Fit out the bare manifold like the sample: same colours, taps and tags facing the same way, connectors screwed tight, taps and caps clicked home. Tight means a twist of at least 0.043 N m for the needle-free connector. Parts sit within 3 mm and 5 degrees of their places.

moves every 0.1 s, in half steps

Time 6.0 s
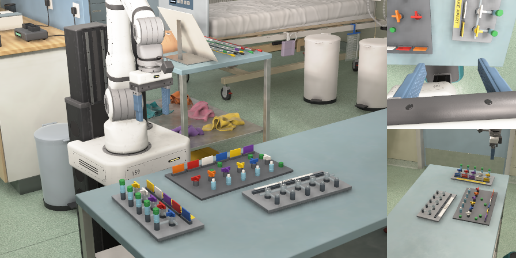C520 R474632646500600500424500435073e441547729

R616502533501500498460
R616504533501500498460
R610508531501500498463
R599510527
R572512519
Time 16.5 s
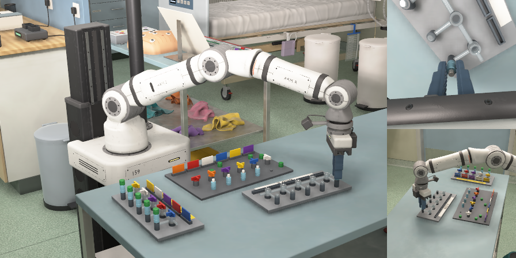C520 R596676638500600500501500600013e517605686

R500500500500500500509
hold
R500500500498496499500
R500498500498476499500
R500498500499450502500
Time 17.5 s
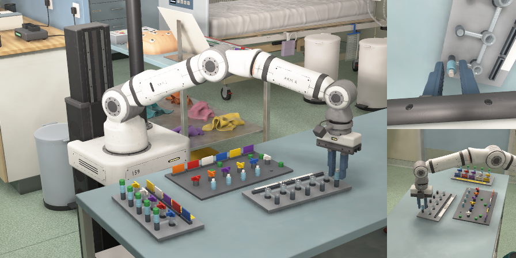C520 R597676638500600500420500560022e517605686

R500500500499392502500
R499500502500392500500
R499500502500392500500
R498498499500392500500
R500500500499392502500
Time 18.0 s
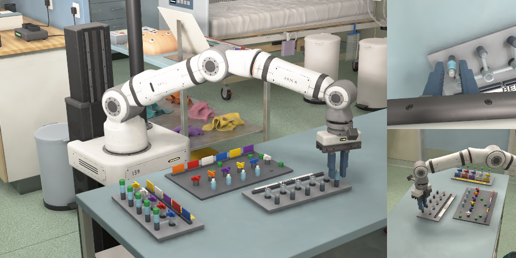C520 R596676638500600500406500465022e517605686

R500500500497392501500
R500500500500396500500
R500498500500412500500
R500500500500434500500
R499500502500464500500
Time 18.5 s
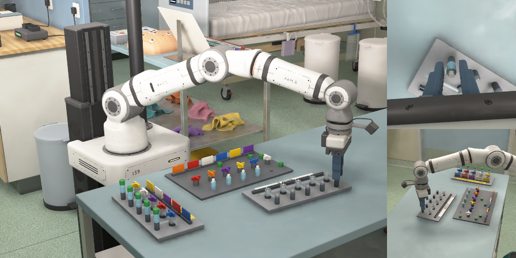C520 R597676637500600500464500407022e517605686

hold
hold
R500498500500500500478
hold
hold
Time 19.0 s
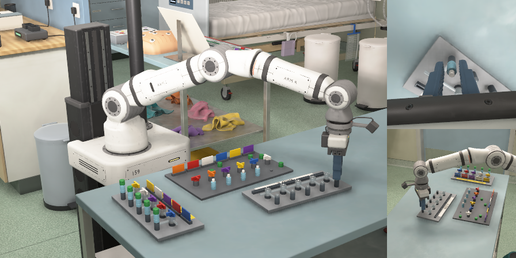C520 R596675638500600500470501405018e517605686

hold
hold
hold
R500500500500504500500
R500500500500522500500
R500500500500546500500
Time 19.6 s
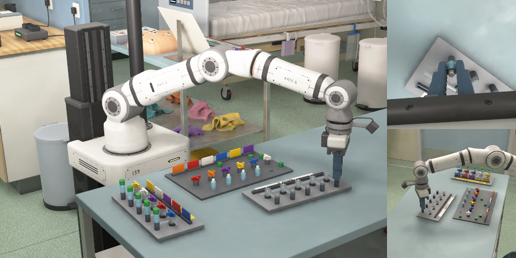C520 R596676637500600501463501407013e517605685

R500500500500572500500
R500500500500590500500
R500500500500598500500
R500500500500600500500
R500500500501600498500
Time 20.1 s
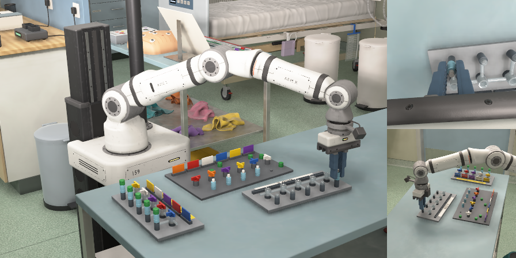C520 R596676637500600500408500462013e517606686

R500500500501600498500
R500500500500600500500
R502500501500600500500
R502500501501600498500
R502498501501600498500
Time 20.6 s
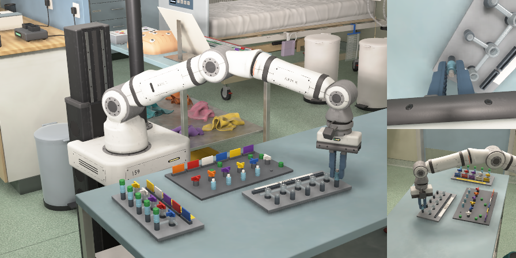C520 R596676637500600500414500551013e517606686

R502498501501602498500
R502498501499600497500
R502498501499588497500
R502498501501574498500
R502498501501558498500
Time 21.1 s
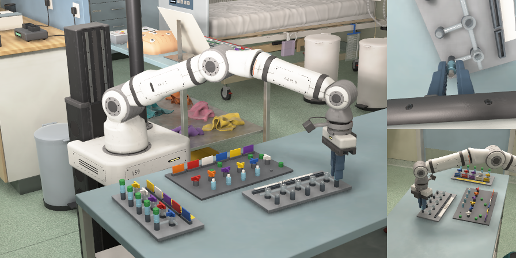C520 R596676638500600500481500598013e517605686

R502498501501542498500
R502498501498522499500
R502498501498508499500
hold
R502498501501500498500
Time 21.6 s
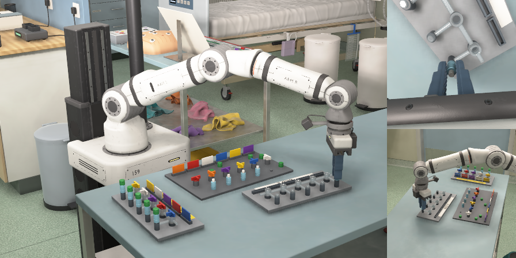C520 R596676638500600500501500600013e517605686

hold
hold
R502498501500500500510
R502498501500500500509
hold
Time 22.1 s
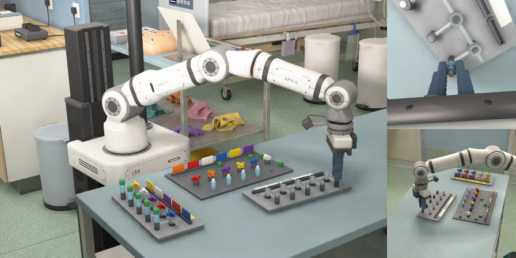C520 R596676638500600500501500600016e517606686

hold
R498494499
R498472499
R497448501500496500500
R490444505500484500500
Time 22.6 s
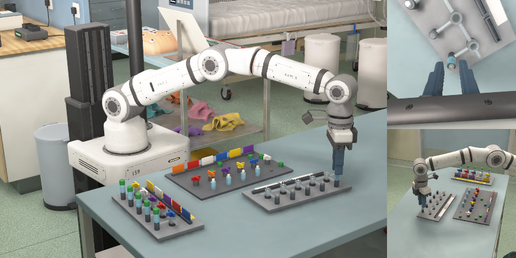C520 R596670638500600500500500600022e517604686

R476456512500468500500
R458474520500444500500
R443484527500420500500
R432494532500408500500
R432498534499406502500
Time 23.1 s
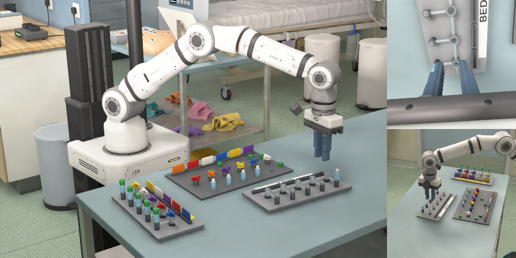C520 R586663642501600500453500588022e507586691

R432498534499404502500
R432498534499402502500
R432500534499402502500
R432500534499404502500
R432500534501404503500
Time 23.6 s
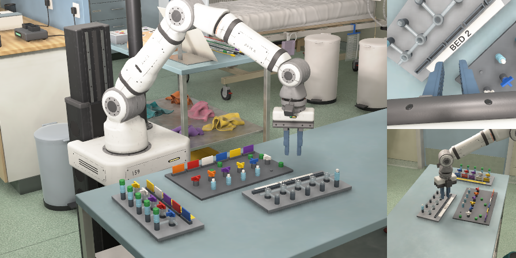C520 R566664652501600499401501510022e493570699

R432500532501404503500
R432502532499404502500
R432506532499404502500
R439522530499414502500
R452538525502430501500
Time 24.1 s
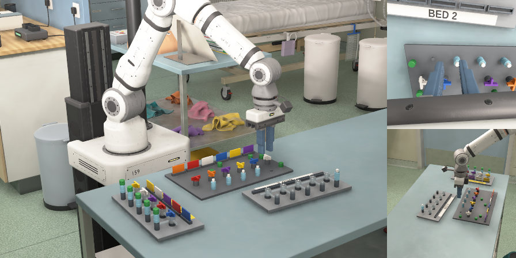C520 R550665659501600499423500436022e481560705

R471544515502456501500
R487536506500480500500
R497522501
hold
R500500500
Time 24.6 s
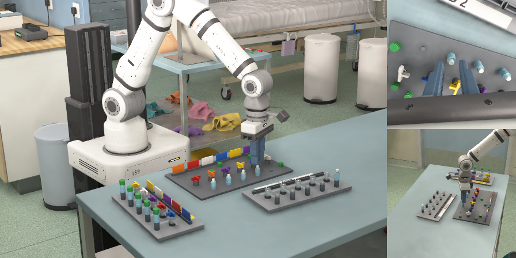C520 R544674662501600500444500417022e481561705

hold
R500500500
R500510500
R500520500
R500528500
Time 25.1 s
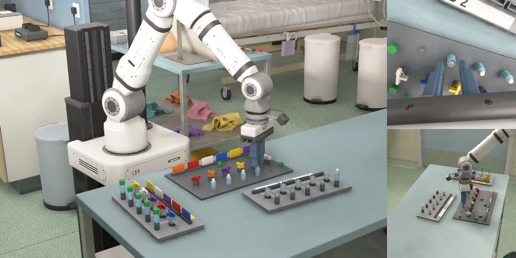C520 R544676662501600500443500418022e482561704

R500530500
R500526500
R499522502
R499514502
R500506500
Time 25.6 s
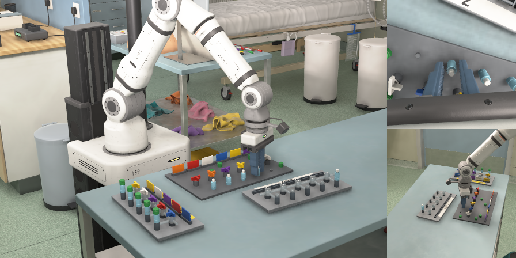C520 R544682662501600500443500418022e485563702

R500502500
R500500500500500500478
hold
hold
hold
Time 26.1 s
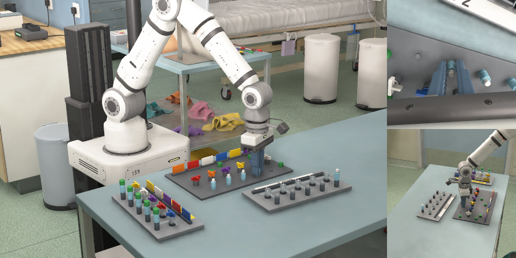C520 R544682662501600500443500418013e485563702

hold
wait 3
R500494500
R500488500
R498478499
R500468500500496500500
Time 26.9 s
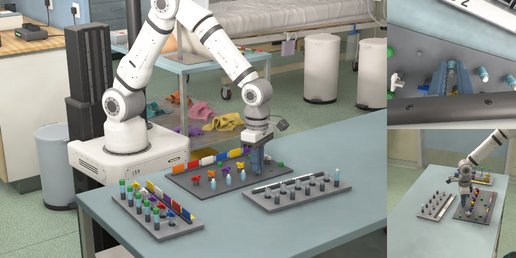C520 R544679662501600500444500417013e484563703

R508450495500486500500
R518440486499468502500
R534452472499440502500
R549474461500414500500
R558492456500402500500
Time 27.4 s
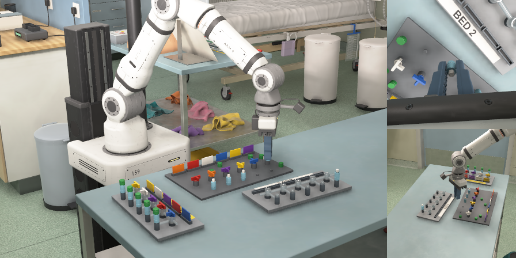C520 R553668655500600500492500400013e484563702

R560498454499396502500
R559500456497396501500
R559500456498396499500
R558500454500396500500
R558500454500394500500
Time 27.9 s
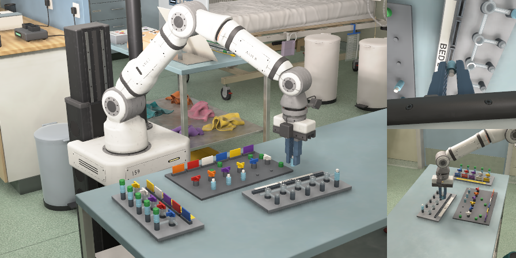C520 R569668643499600500578501437013e496575694

R560500454500394500500
R559500456498396499500
R555504457498402499500
R549510461500412500500
R536516473500436500500
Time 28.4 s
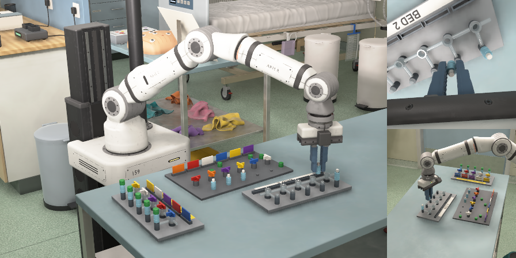C520 R583669633499600500598501520013e508591686

R521520484501462498500
R508512495499482497500
hold
hold
hold
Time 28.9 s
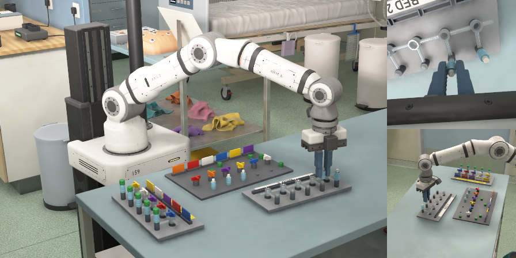C520 R585672631500600500595500532013e510595684

R500506500500506500500
R500512500500510500500
R500516500500508500500
R499514502
R499510502
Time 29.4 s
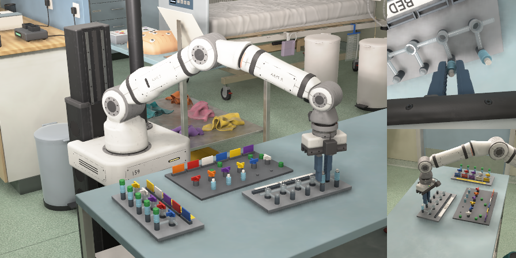C520 R585675631500600500596500527013e510596684

R500506500500504500500
R500504500500524500500
R500504500500548500500
R500504500500574500500
R500504500500594500500
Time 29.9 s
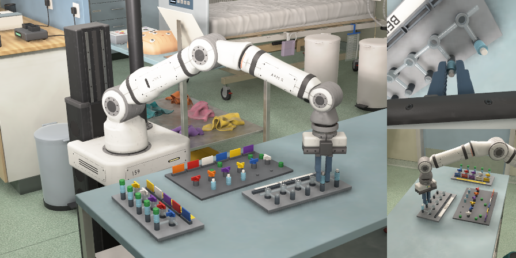C520 R585675631500600500599500485013e511597684

R500502500501602498500
R500502500501604498500
R500502500501606498500
R500502500500606500500
R500502500500604500500
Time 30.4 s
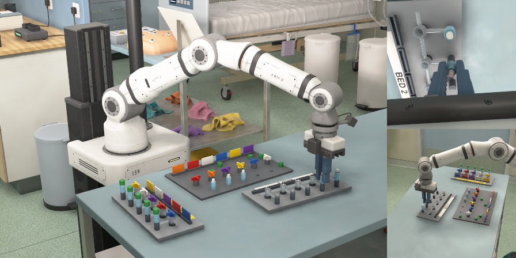C520 R585675631500600500552500415013e511597684

R500502500501604498500
R500502500501604498500
R500502500501604498500
R500502500501604498500
R500502500501604498500
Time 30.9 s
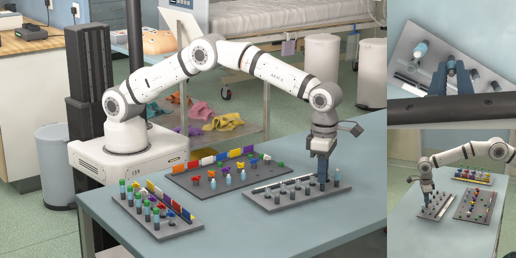C520 R585675631500600500460500408013e510597684

R500502500500604500500
R500502500500604500500
R500502500501604498500
R500500500501604498500
R500500500501604498500
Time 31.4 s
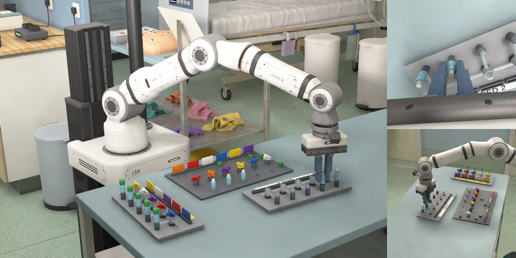C520 R585675631500600500400500490013e511597684

R500500500501604498500
R500500500501604498500
R500500500500604500500
R500500500500604500500
R500500500501604498500
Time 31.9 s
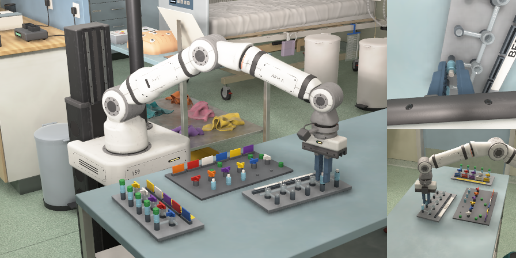C520 R585675631500600500435500576013e511597683

R500500500499604497500
R500500500498600499500
R500500500500584500500
R500500500501562498500
R500500500499534497500
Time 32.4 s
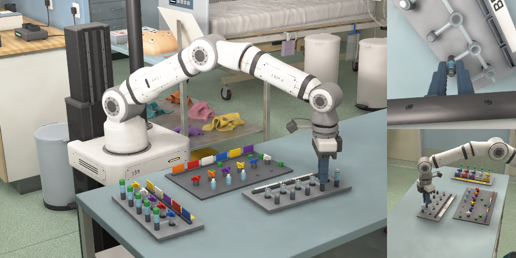C520 R585676631500600500504500600013e511597683

R500500500498512499500
hold
R500500500500500500500
R500500500500500500510
R500500500500502500509
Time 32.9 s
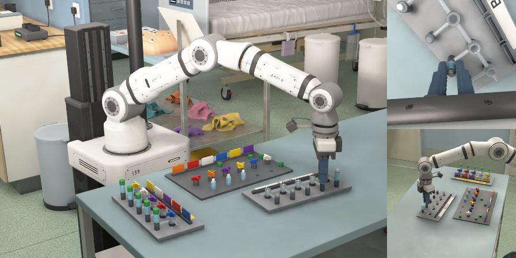C520 R585676631500600500507500600014e511597684

hold
hold
R500498500500496500500
R500498500500474500500
R500500500500450500500
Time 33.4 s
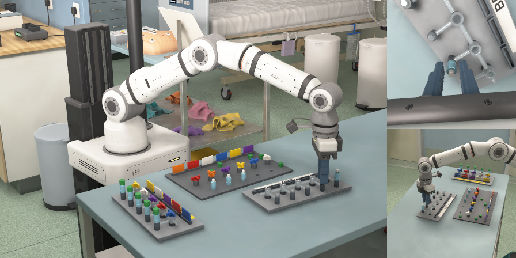C520 R586676631500600500495500600022e511597683

R499500502500424500500
R499498502500404500500
R500498500499394502500
R498500499499392502500
R500500500500392500500
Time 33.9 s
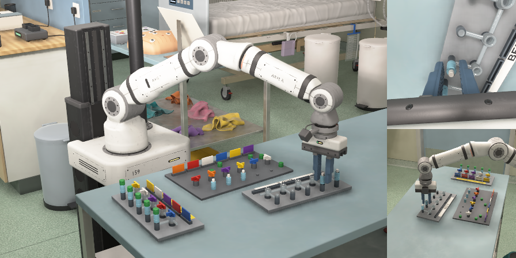C520 R585676631500600500418500557022e511597684

R500498500500392500500
R500498500500392500500
R500500500499392502500
R498500499499392502500
R499500502500392500500
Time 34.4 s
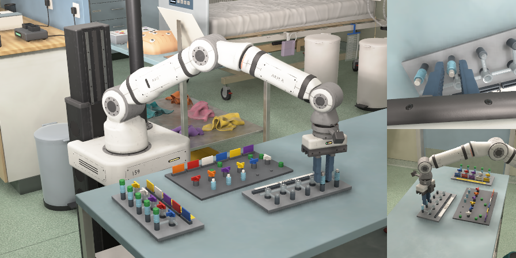C520 R585676631500600500408500462022e511597683

R499500502500392500500
R500500500500394500500
R500500500500412500500
R500500500500434500500
R500498500500464500500
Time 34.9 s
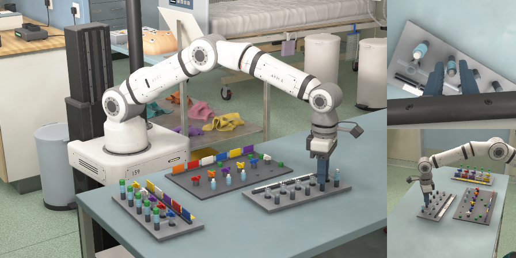C520 R586676631500600501462501408022e511597683

hold
hold
R498500499498500499478
hold
hold
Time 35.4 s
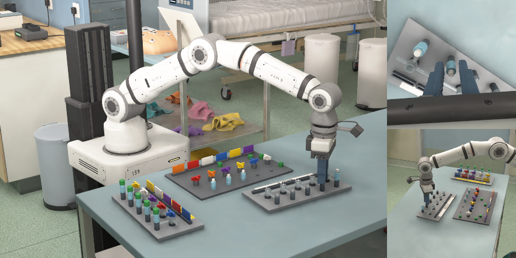C520 R585676631501600500464500407017e510596684

hold
hold
hold
R500498500500504500500
R500498500500522500500
R500498500500546500500
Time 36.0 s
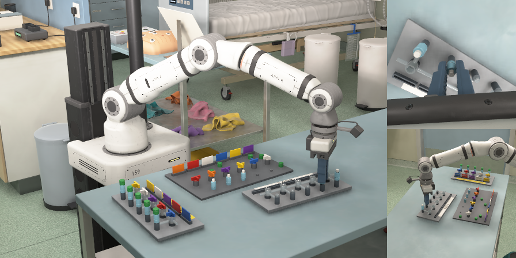C520 R585676631500600500458500409013e510596684

R500498500500572500500
R500498500500590500500
R500498500501598498500
R500498500501600498500
R500498500501600498500
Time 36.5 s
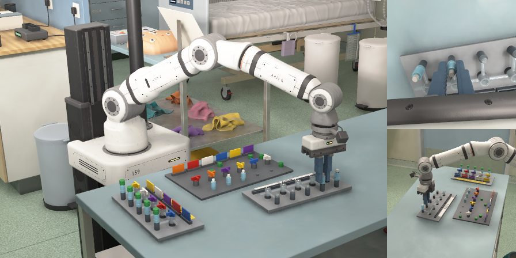C520 R585676631500600500405500468013e511597684

R500498500501600498500
R500498500501600498500
R500498500501602498500
R500498500501602498500
R500498500501600498500
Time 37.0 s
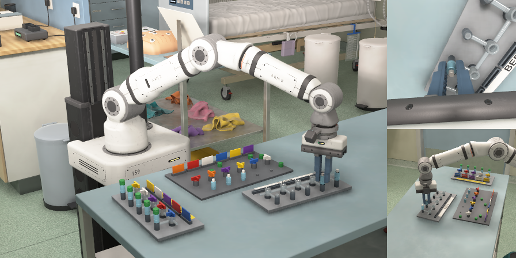C520 R585676631500600500418500557013e511597684

R500498500500600500500
R500498500500598500500
R500498500501588498500
R500498500499574497500
R500496500498558499500
